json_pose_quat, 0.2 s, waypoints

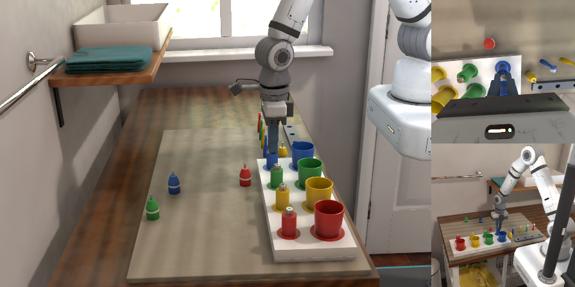R 472 162 99, 1 0 -100, -1 -100 0, 13. Base. Camera 606 1225 570, 0 -92 -40, -100 1 -4
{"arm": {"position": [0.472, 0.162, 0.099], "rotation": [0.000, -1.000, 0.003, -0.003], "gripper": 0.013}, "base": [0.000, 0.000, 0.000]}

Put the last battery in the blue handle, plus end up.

{"arm": {"position": [0.472, 0.162, 0.097], "gripper": 0.000}}
